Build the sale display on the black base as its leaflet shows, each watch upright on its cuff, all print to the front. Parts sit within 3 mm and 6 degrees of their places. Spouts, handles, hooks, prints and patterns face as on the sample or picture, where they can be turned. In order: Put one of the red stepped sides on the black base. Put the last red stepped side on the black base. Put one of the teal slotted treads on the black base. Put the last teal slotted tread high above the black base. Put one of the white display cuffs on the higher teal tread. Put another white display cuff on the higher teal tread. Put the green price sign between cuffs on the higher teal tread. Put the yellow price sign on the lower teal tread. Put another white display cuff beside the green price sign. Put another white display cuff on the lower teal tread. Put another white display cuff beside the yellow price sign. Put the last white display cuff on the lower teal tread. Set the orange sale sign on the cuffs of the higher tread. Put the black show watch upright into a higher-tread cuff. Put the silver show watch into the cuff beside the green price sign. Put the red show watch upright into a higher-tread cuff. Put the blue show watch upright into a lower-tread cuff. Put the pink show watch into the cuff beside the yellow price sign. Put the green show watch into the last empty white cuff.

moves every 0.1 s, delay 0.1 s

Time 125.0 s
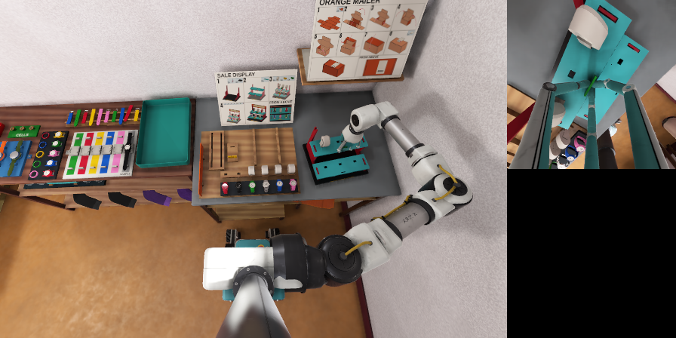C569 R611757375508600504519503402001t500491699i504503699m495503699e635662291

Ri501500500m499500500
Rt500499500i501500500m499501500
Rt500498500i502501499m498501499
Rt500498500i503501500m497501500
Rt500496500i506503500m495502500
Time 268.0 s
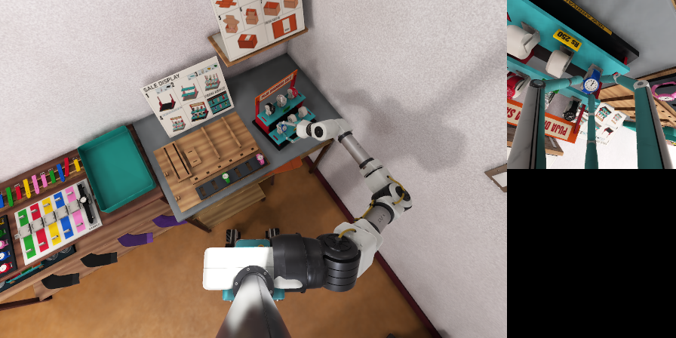C569 R542762407454574549425497433040t500474699i523513700m477513699e621699296

R506486490
R506485489501499499500t500498501i501501500m499501500
R502488489502495496500
R497491489504490491500t500499500i501500500
R489493487506483485500
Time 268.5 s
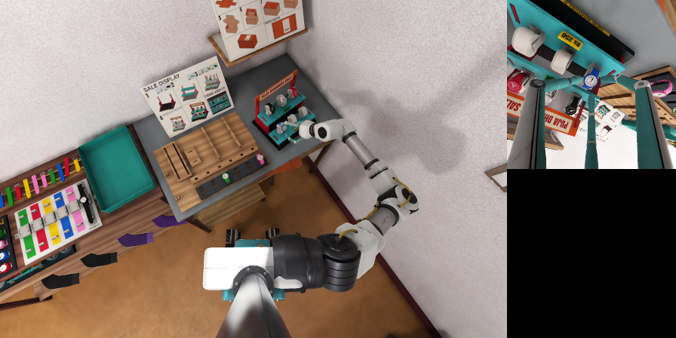C569 R545758404454575549426499432043t500472700i524514700m476514700e624696293

R484493484508476480500
R480493480509470477500
R478494478509467476500e497488515
R476495477509466476500
R475495477508465476500
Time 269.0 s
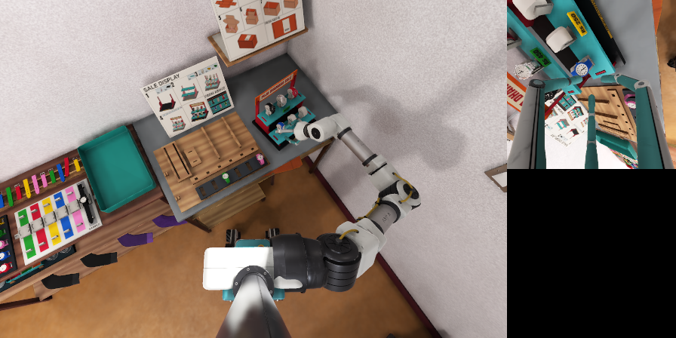C569 R539756397460581542458525413043t500472699i524514700m476514700e623692297

R473496477507464477500
R473497477506463477500
R473499478505462478500
R474499479505462479500
R475501481504462480500
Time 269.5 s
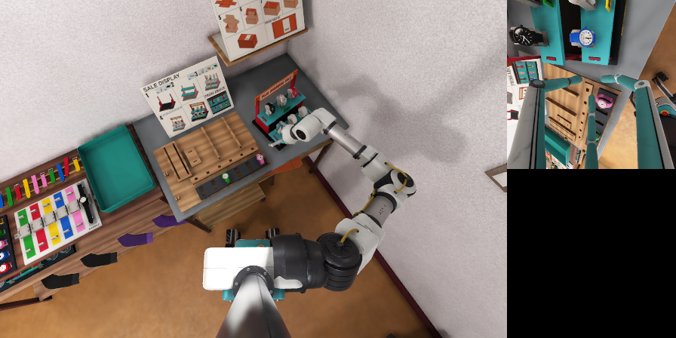C569 R528755386471590531526539412043t500472699i524514700m476514700e617688308

R477502482503461481500
R478504484502460482500
R480505486501460483500
R482506488501460484500
R483506490500459485500
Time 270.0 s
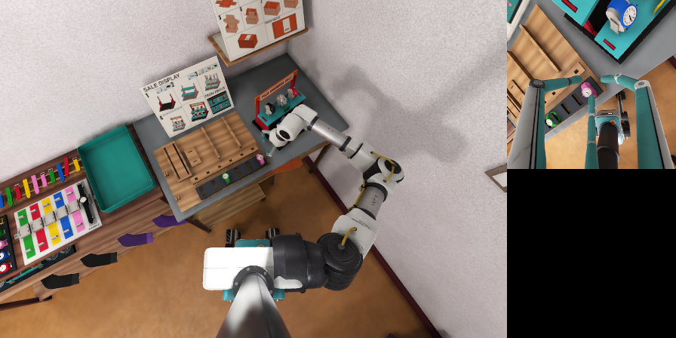C569 R519757378481596521579528445043t500472699i524514700m476514700e608686318

R485507491499459486500
R486507492498459487500
R487507493497459488500
R487507493497458489500
R488508493496459489500
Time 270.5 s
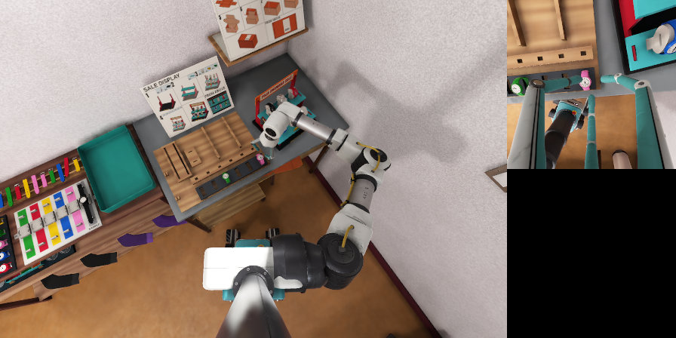C569 R514761374491599510600509502043t500472699i524514700m476514700e598684326

R489508494495461491500
R491508495495469493500
R494507497497477495500
R497507497498487498500
R499508498
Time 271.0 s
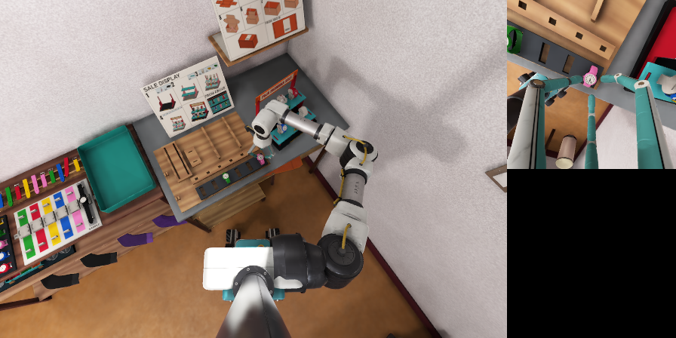C569 R512765372499600501589500546043t500472699i524514700m476514700e591683330

R499506498
R499503499
hold
hold
hold
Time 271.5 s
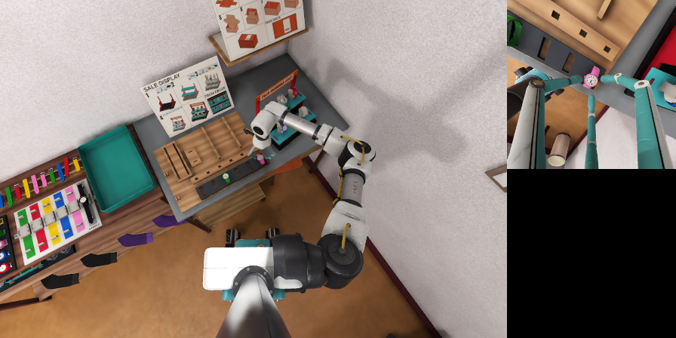C569 R511767372500600501586500550043t500472699i524514700m476514700e590683330

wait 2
R499502499
R499507499501500499500
R499513499
R499515499
R499514500
R499511499
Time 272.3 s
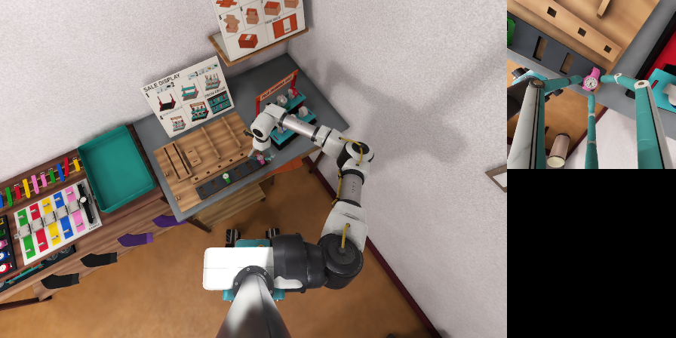C569 R512772372501600501586499550043t500472699i524514700m476514700e589686330

R499507499
hold
R499500499
Rt500502500i497499500m502498500
Rt500508500i492496500m507495500
Rt500511500i489494500m510494500
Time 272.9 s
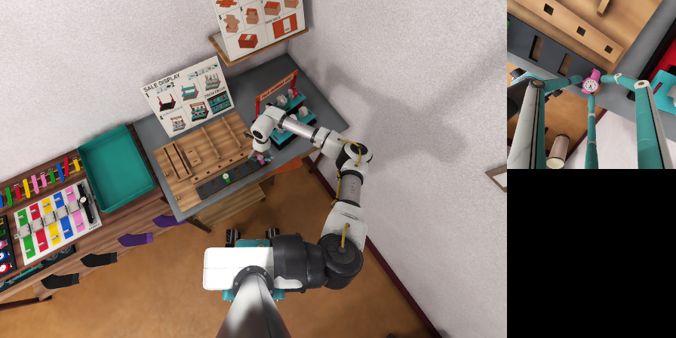C569 R512774372501600501586499551042t500472699i524514700m476514700e589686330

Rt500511500i491494500m510495500
Rt500502499i496497498m504498498
Rt500505497i491493495m509494495
Rt500509496i487491494m513491494
Ri488493495m511492495
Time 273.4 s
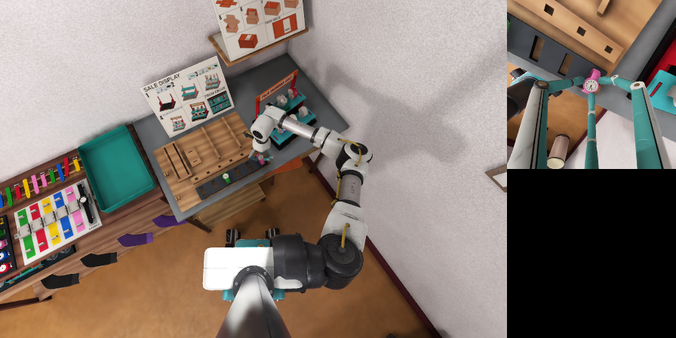C569 R512774372501600501586499550030t500478699i518511700m482511699e589686330

Rt500510497m511493496
hold
hold
R499493499
R499487499
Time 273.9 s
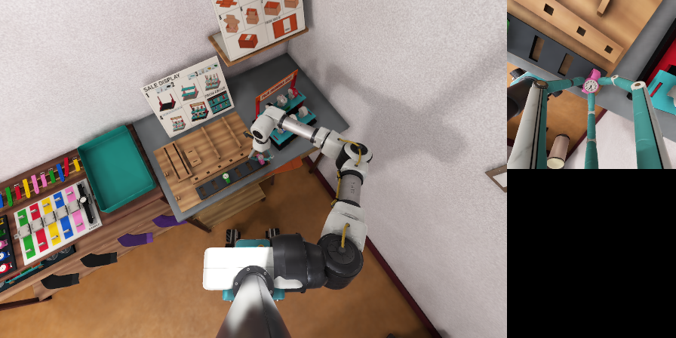C569 R511774372500600501586499550029t500478699i517511699m482510699e589686330

R499480499
R500478499i489492496
R503481501501504501500
R508485503501509502500
R517487507503517503500
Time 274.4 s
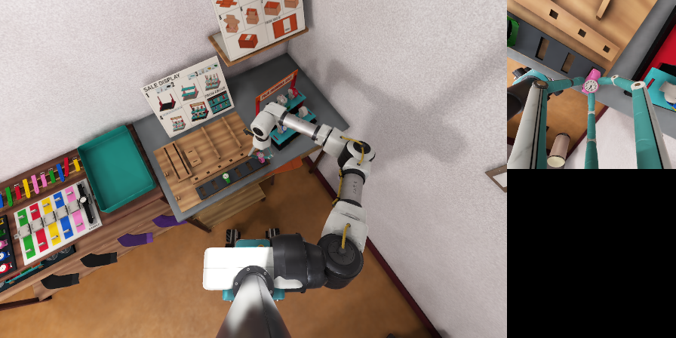C569 R512767372500600502587499549029t500478699i518511699m482510699e591683330

R527485511504524505500
R539482516505532507500
R548478519505538510500
R555476523505542511500
R558475525504544513500i490492496m510492496
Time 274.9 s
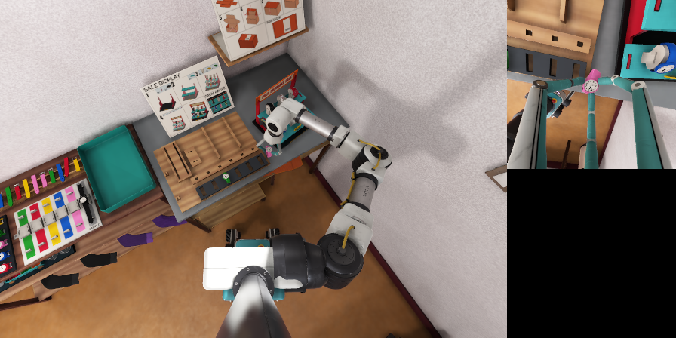C569 R524761378494599508599505514029t500478699i518511699m482510699e603681323

R558477526503544514500
R556479526502544515500e538491466
R552481526502543516500
R547484526501543517500
R540489524500542518500
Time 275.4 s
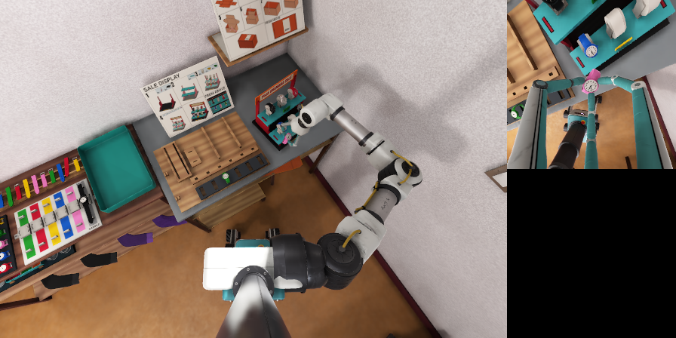C569 R548752391482596521584526452029t500478699i518510699m482510699e620678309

R534491523499542520500
R528495522498541521500
R524497521497541522500
R520500520496540523500
R517502519495539524500
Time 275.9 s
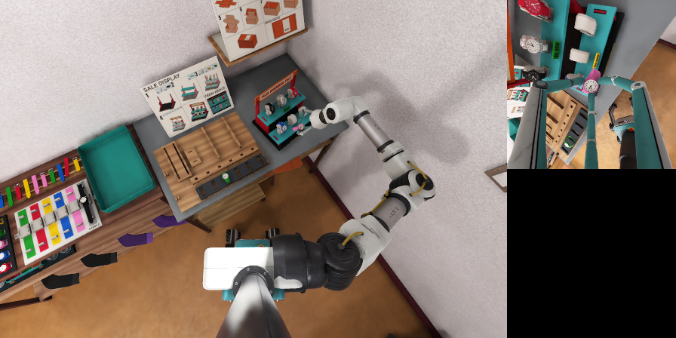C569 R562748402471590533529541414029t500478699i518510699m482510699e627679300

R513503519494538525500
R511505519493537526500
R507508520492537527500
R504511520491536527500
R501513521491534528500
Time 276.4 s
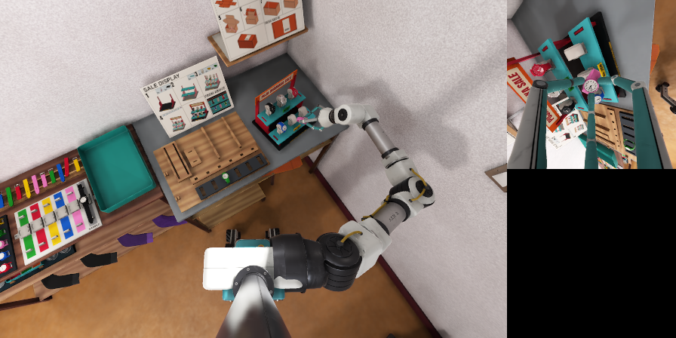C569 R567750412461581544463531412029t500478699i518510699m482510699e628684296

R498516521491531527500
R493520520493523521500
R489521519495515513500
R487518515498508506500i490491496m509492497
R488513511
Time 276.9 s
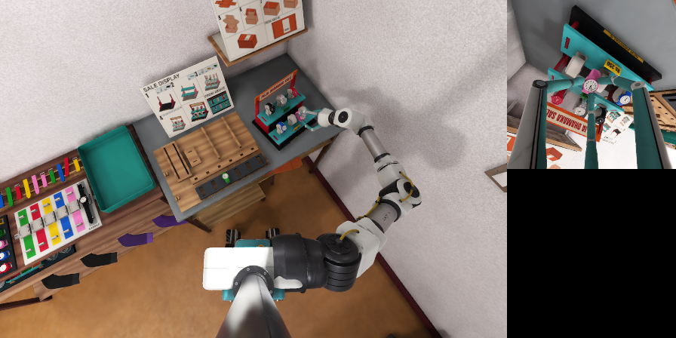C569 R565758422454572552424499435029t500478699i518510699m482510699e621694299

R493507506
hold
hold
hold
hold
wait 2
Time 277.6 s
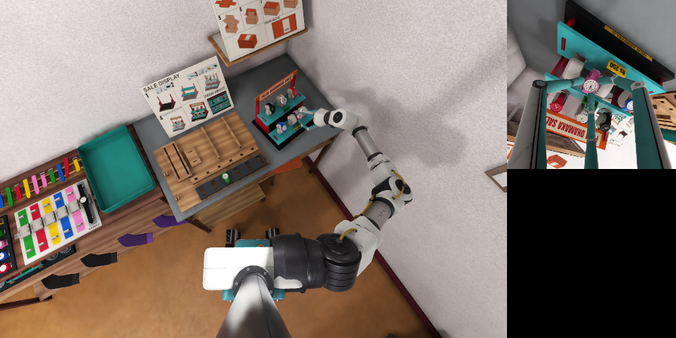C569 R564761425455571553423499436029t500478699i518510699m482510699e619695300

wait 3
R498498498
hold
hold
R499498499
hold
R499498499
R497499498
R496500497499500500500
R494501495
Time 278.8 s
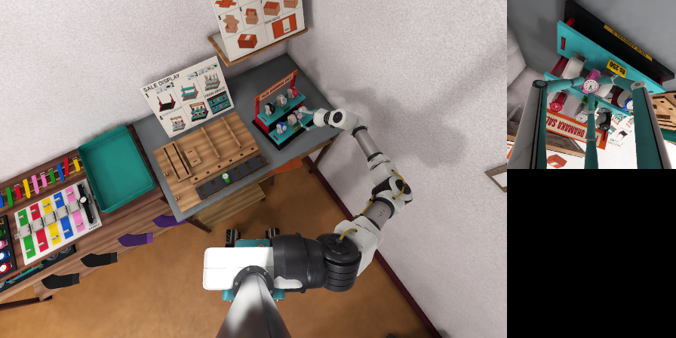C569 R563761424455571553423499436029t500478699i518510699m482510699e619695300

R492500494
R490499492
R489498491
R489498490
R489498491
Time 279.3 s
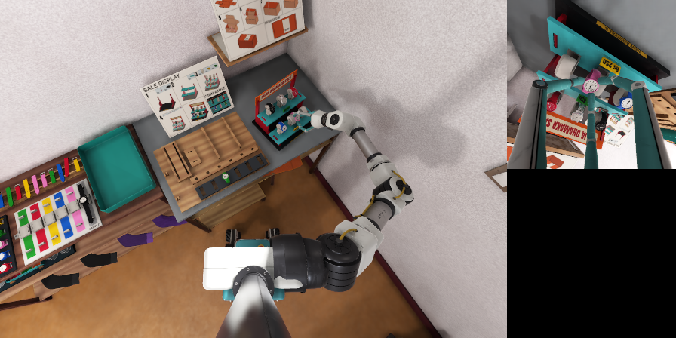C569 R560762422455572553423498436029t500478699i518510699m482510699e620695300

R491499492
R492499493500499500500
hold
hold
hold
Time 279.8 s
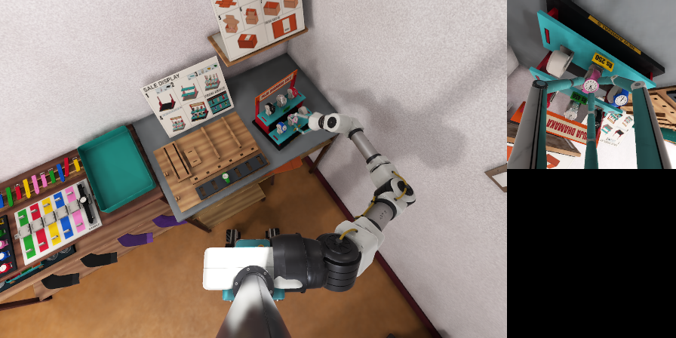C569 R557762420454572553423498436029t500478699i518510699m482510699e621694299

Rt500510497i491491497m509492497
hold
hold
Rt500505498i495496498m504496498
Rt500500501i499500500m499500500
Rt500499500i501501500m499501500
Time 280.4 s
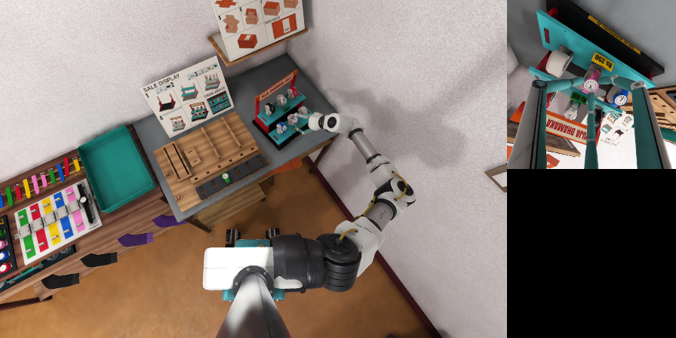C569 R557762419454572552423498436030t500477699i518510699m482510699e621694299

Rt500499500m499501500
Rt500498500i502501500m498501500
Rt500498500i502501500m498501500
hold
Ri503501500m498501500
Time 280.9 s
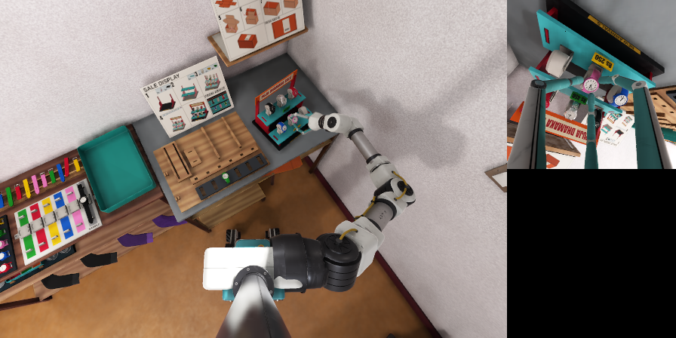C569 R557762419454572552423498436036t500474699i521512699m479512699e621694299

Ri502501500m498501500
Ri502501500m498501500
Rt500499500i501501500
Rm500501500
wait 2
R501495496
R503491493
R506487490
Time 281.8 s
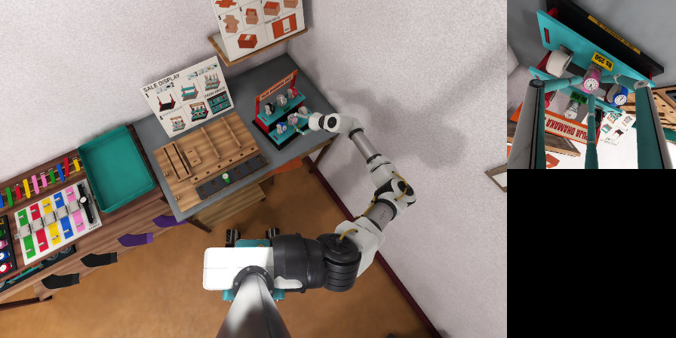C569 R557761419454572552423498436041t500473699i523513699m477514699e621694298

R507485489t500499500i501501500m499501500
R501487487500500499500
R492490484500499498500
R479492478499497496500
R468493470499496494500
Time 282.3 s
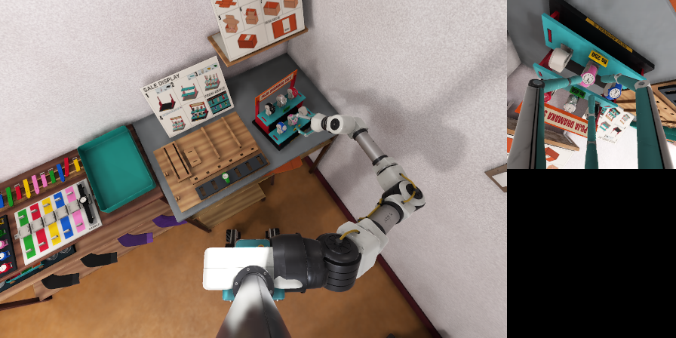C569 R558757414455572552424499435043t500472699i524514699m476514699e625691295

R456493462498494491500
R448494454497492489500e501487507
R441494450497490487500e495490514
R439496449496488485500e488494521
R437498450495487484500e480500528
